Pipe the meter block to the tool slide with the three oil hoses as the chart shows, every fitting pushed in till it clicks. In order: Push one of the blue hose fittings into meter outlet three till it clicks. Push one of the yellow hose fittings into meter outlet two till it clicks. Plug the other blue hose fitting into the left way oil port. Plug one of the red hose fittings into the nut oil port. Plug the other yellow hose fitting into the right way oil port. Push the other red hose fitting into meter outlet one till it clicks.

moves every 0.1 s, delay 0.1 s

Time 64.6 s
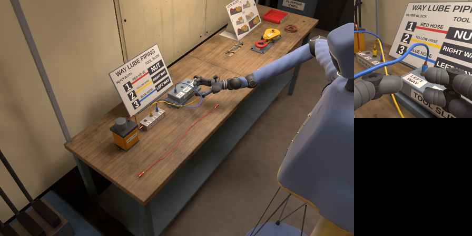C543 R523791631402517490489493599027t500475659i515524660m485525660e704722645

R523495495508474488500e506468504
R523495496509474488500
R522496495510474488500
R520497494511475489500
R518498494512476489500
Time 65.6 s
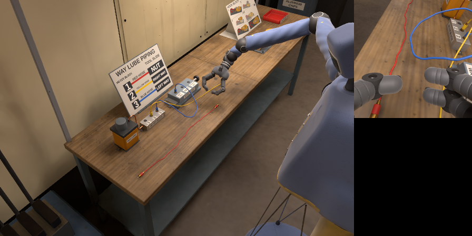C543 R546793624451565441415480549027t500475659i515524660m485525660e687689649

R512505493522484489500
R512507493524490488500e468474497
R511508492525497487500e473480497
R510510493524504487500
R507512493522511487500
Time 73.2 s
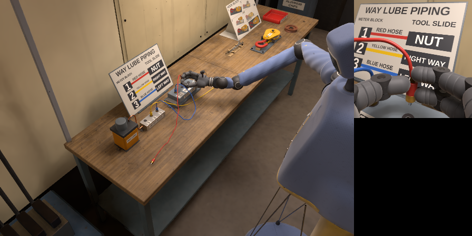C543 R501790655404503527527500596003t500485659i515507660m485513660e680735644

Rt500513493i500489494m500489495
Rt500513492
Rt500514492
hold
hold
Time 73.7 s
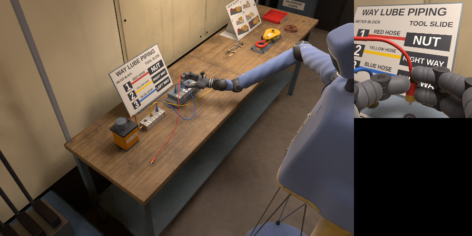C543 R501790655404502528528500596003t500485659i515507661m485513661e679736644

R499498498
hold
hold
hold
hold
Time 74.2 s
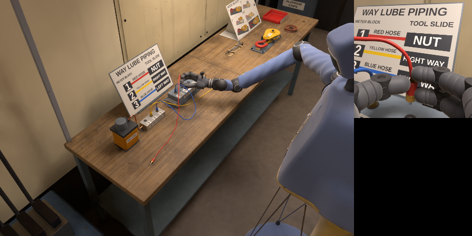C543 R501790654404502528528500596003t500485659i515507661m485513661e679736644

hold
R503504498501500501500t500515491i500487492m500487493
R505510497503500502500t500514492i500488493m500488494e497506498
R505510497503500502500t500515491m500487493e496508497
R502506498503500502500t500514492m500488494
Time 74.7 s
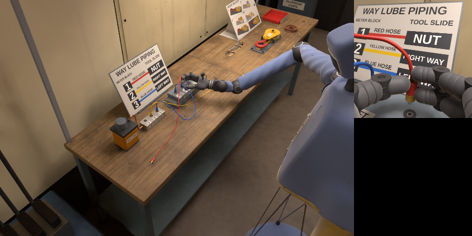C543 R502793654404500528528498596003t500485659i515507661m485513661e678738643

R501506498
R500505498
R500504499
R500503498
R501502498t500516490i500486492m500487493
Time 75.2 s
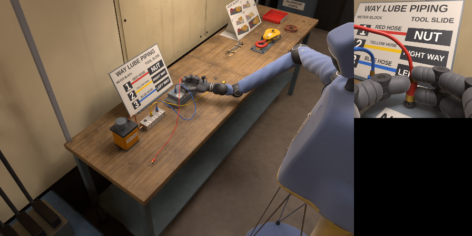C543 R503796654404499528528497596003t500485660i515507661m485513661e677740642

Rt500517489i500485491m500485492
Rt500519487i500484489m500484490
hold
hold
hold
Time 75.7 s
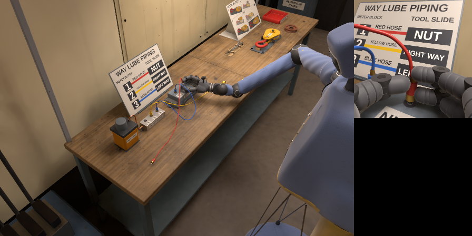C543 R503796654404498528528497596003t500485660i515507661m485513661e677740642

R500503499
R500506499
R500507499
R501508499
R501510499
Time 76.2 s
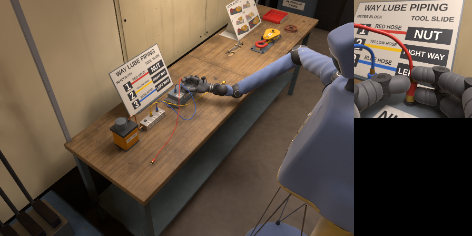C543 R502796654404498528528497596003t500485659i515507661m485513661e677741642

R501511499
R501511499
hold
hold
R501507499
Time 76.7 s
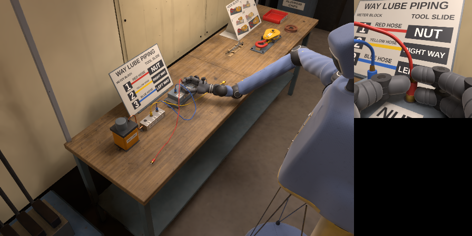C543 R502798654404498528528497596003t500485659i515507661m485513661e676742642

R501505499
R501502499
R501499499e499498501
R501497499
hold
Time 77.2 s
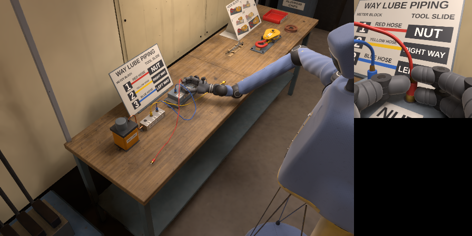C543 R502798654404499528528497596003t500485660i515507661m485513661e677741642

hold
hold
Rm500484491
Rt500516489i500488491m500487492
Rt500505494i500500496m500497496
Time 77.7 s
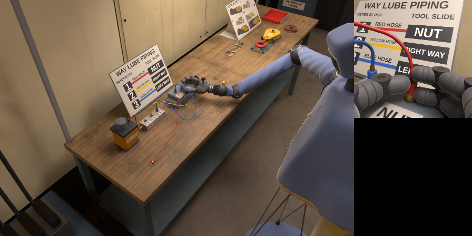C543 R502798654404499528528497596003t500485660i515507661m485513661e677741642

Rt500494499i500513499m500508499
R501498498t500489501i500516500m500511500
R502498498t500488502i500515500m500512501
R502499498t500494500i500508500m500506500
R504498497t500499499i500503500m500502500
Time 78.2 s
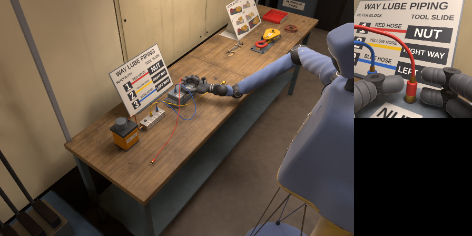C543 R503797654404499528528497596027t500474660i515523660m485524660e677741642

R507498496
R513497495
R519496493
R526495492e520496501
R529495491e524494501
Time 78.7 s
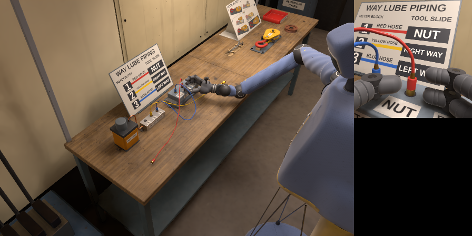C543 R510796652404499528528497596028t500474659i515525660m485525660e685739643

R528494493501499500500e523493501
R525492495501498499500e523488502
R525491500502494496500
R527491502504490492500
R528491506505486488500
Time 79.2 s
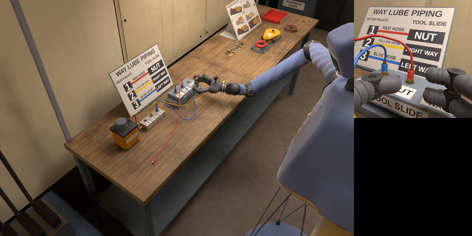C543 R524794650403503523523493597028t500474659i515525660m485525660e700730644

R528491510506482485500
R529492513508481483500
R529493515508481482500
R528494517508481481500e517464500
R527494519509481481500
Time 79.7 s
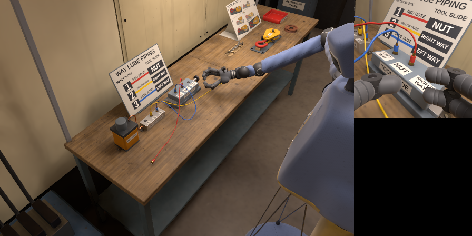C543 R538791654403525498493480598028t500474659i515525660m485524660e715714643

R526495521510481481500
R526496522510482481500
R524497521510483481500
R523498521511484481500
R521500521512484481500e467470507
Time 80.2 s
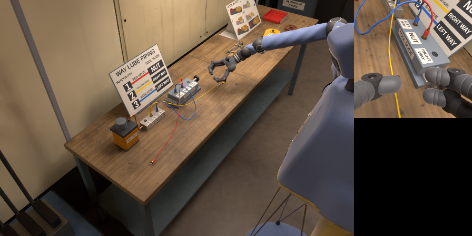C543 R554791666423559475452473583028t500474659i515525660m485524660e715697644

R520501521512485481500
R518502519513486481500
R517505518514487480500
R515506517515488479500
R513508515516491479500e452482503
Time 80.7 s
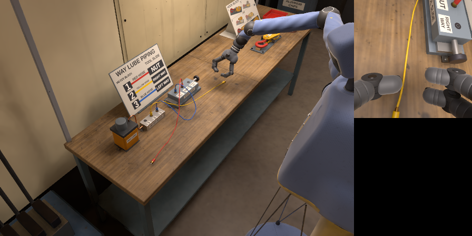C543 R566795677454585476425477562028t500474659i515525660m485524660e696683647

R511511513517495479500e454488502
R510513510516500479500e454493501
R507514508513508480500e456502501
R505516506510516483500e457505500
R503515503505520487500e460505499
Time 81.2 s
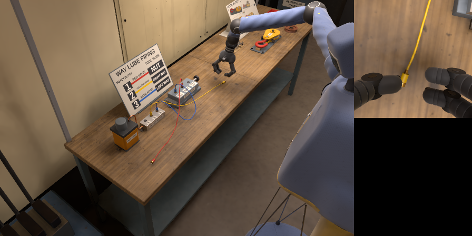C543 R573803684487599498420491559028t500474659i515525660m485524660e677680648

R501512501501521490500e466509499
R500507500499516494500e474508499
R500504499499510497500e482506499
R501501499500505498500e491507500
hold
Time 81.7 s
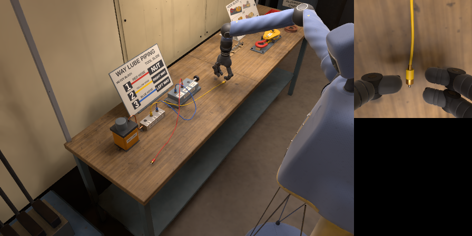C543 R573809685500600500439500579028t500474659i515525660m485524660e668683648

hold
R500499498500500500500
R500500498
R501507497500498500500
R502514496500496500500
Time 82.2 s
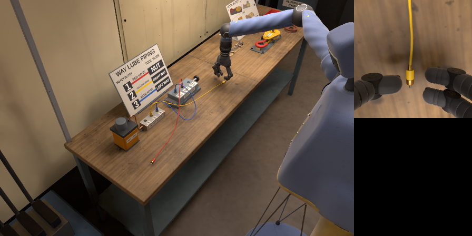C543 R573809685500600500439500580028t500474659i515525660m485524660e668684648

R502517496500495500500
R502517497500496500500
R501515497e494508500
R501513497e495507500
R500510498e495507500
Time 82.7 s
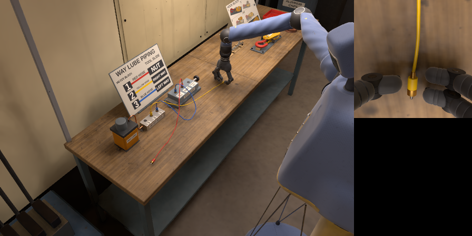C543 R574819684500600499435501576028t500474659i515525660m485524660e666687648

R500508499
R500504499
Ri500500501m500500501
hold
hold
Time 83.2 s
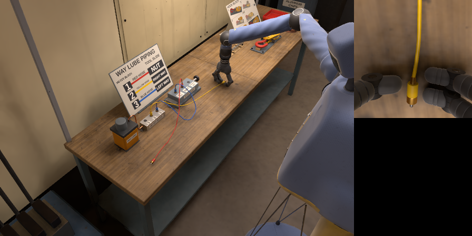C543 R574822684500600500435500576027t500474658i515524659m485524659e665688648

R501500499t500505501i500496501m500496501
hold
R501501499i500495500m500496500
R501503499t500503500i500495500m500495500
Ri500495500
Rt500503501i500496501m500496501
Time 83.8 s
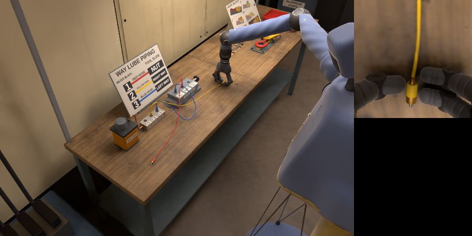C543 R574822685500600500435500576014t500480658i515517659m485517659e665689648

Rt500503501i500496501m500496501
Rt500503501i500496501m500496501
Rt500498500i500495500m500501500
Ri500495500
Ri500495500
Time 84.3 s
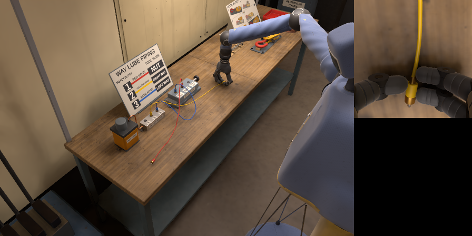C543 R574822685500600500435500576010t500481658i515511659m485515659e665689648

Ri500496501m500501501
Ri500496501m500501501
Ri500496501
Ri500496501
Ri500496501
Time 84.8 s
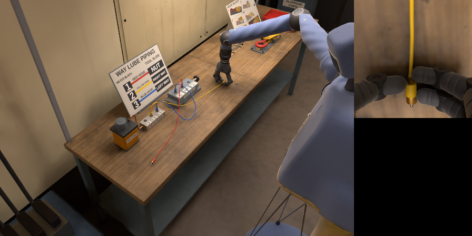C543 R574822685500600500435500576009t500480658i515507660m485516659e665689648

Rt500501501i500500501
Rt500505499i500498499m500498500
Rt500508497i500496497m500495498
R502502498t500512495i500492496m500492497
R502498498t500516491i500488493m500487494
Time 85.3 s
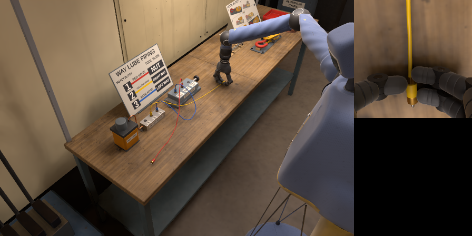C543 R574822685500600500435500576007t500482657i515507659m485516659e665689648

R501492498500499501500t500517491i500487493
R499482498500495504500i500486492m500486493
R498473497500491507500t500512494i500488494m500489496
R495467496498487512500
R492466495496484515500t500514492i500487493m500488494e534495501
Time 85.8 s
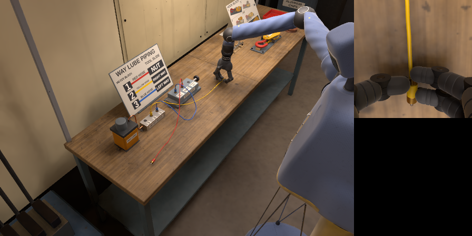C543 R572812684490599498426494567003t500484658i515505660m485514660e676686649

R488468495494483517500t500516491i500486492m500486493e530497500
R484471494492483518500t500517490i500485491m500485492
R481474493489485518500
R479475492486488518500t500517489
R477477492483491518500i500485490
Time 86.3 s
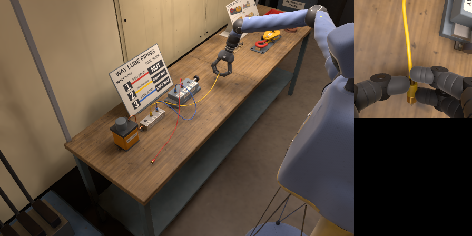C543 R563797680462590476415477547002t500485658i515505660m485514660e688686648

R476479491481494518500
R474482490480499517500e495524502
R473485490479505516500e500529501
R472487489480509514500e505537501
R472489489481512513500e511541499
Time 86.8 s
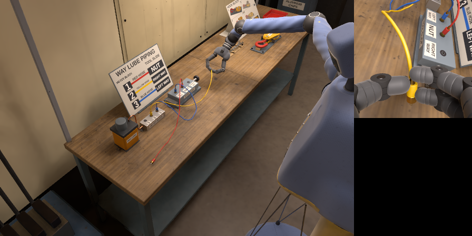C543 R548788675439563451424470557002t500485658i515505660m485514660e688698649

R473492489482514512500e515542497
R475493490484516511500
R476495489486517510500
R476496490487518510500
R475498490488519510500
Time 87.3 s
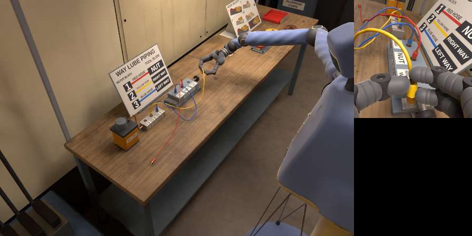C543 R532784671417537458448477582002t500485658i515505660m485514660e698717646

R474500490488521510500
R474502490488523510500e511537491
R476504491489524511500e506535491
R477506492491524511500
R479507493492524510500
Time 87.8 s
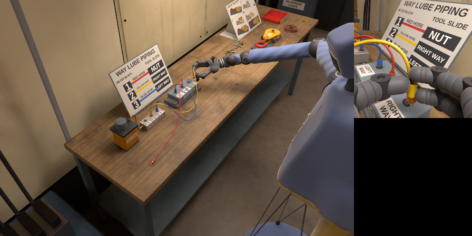C543 R518785668402516490488489599002t500485658i515504660m485514660e702734642

R483509494492524509500
R488509495493524509500
R492507496495521508500e488532490
R495505498497515506500
R497503498498509503500
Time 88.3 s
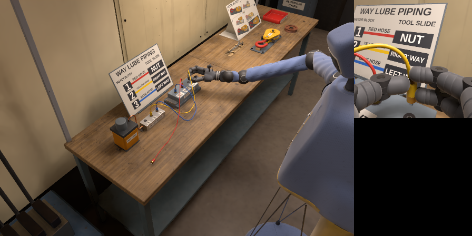C543 R512789668403504524524499597002t500485658i515504660m485514660e698749638

hold
R500499498500501501500
hold
hold
hold
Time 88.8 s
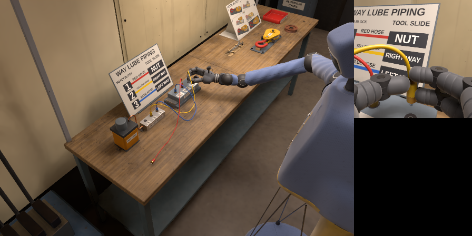C543 R512789668404503528528500596002t500484659i515504660m485514660e697751637

R502504498500501501500
R504509498499501503500
R504509499499500503500
R502506499499500503500
R501504498
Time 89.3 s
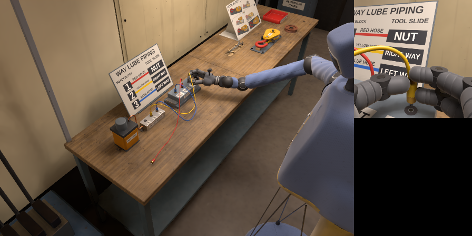C543 R513793668404500528528502596002t500484659i515504660m485514660e697754636

R500504498
R500503499
R500504499
hold
hold
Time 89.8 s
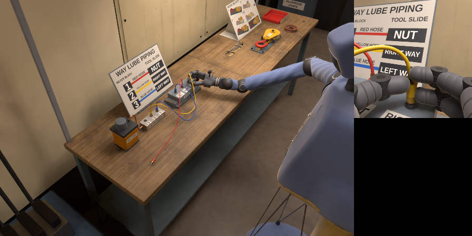C543 R513795668404498528528503596002t500484659i515504660m485513660e697756635

R500501498
hold
hold
R500503498
R500506498
R500507498
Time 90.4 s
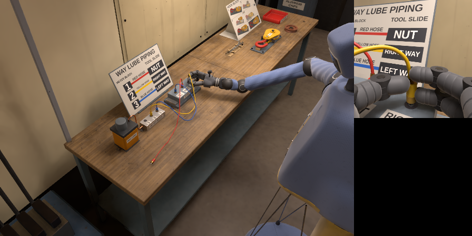C543 R513795668404498528528503596002t500484659i515504660m485513660e696757635

R500509498e497502500
R500510499
R500511499
R501510498
R501507498
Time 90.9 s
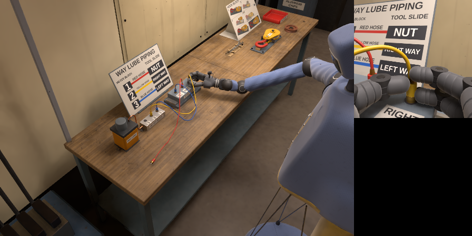C543 R513797668404498529528503596002t500484659i515505660m485513660e696757635

hold
hold
R501505498
R501502498
R501500498
R501498498
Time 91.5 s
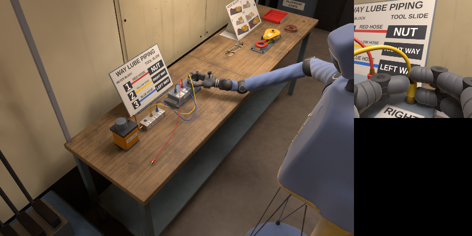C543 R513797668404499528528503596002t500484659i515505660m485513660e696757635

R501497498
hold
hold
R500498498t500516490i500488492m500487493
Rt500506495i500500496m500496496
Rt500494500i500514499m500507499
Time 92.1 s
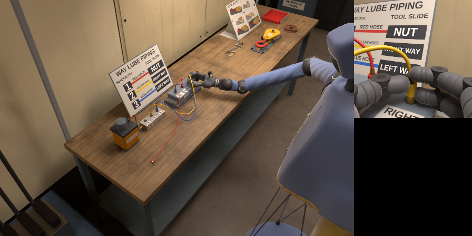C543 R513797668404499528528503596003t500484659i515505660m485513660e696757635

R501498498t500490500i500518500m500511500
Rt500489501i500517501m500512501
R502499498t500494500i500509501m500507501
R505498498t500499500i500502500
R508498497
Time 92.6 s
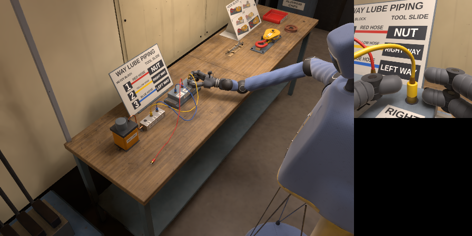C543 R514797667404499528528503596029t500474659i515525660m485524660e697756635

R513497496
R518496494m500499500
R525494492e521489501
R529494490
R524495491501499500500
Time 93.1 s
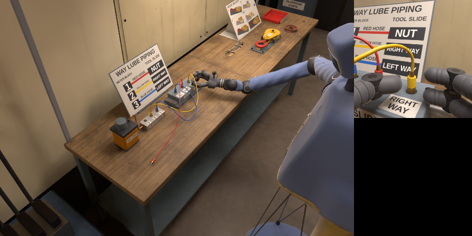C543 R523796665404499529528503596027t500474659i515524660m485524660e707752635

R515495491502498500500
R508494489507495499500
R506494486513492498500
R505493483520489497500
R503494479525487497500
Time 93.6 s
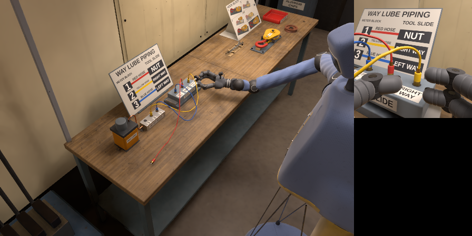C543 R530794659402498520520489597027t500474659i515524660m485524660e713747635

R500495474527487497500e498487505
R497495472528487498500e495487506
R494495469528488499500
R492496466528489499500
R489495463529489499500
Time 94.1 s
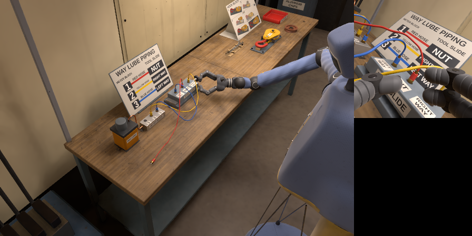C543 R528792644400499497498442581027t500474659i515524660m485524660e711741638

R487495461529489500500
R486496459528490501500e484492506
R484497458528490501500
R482497456529490501500
R481497454529491501500
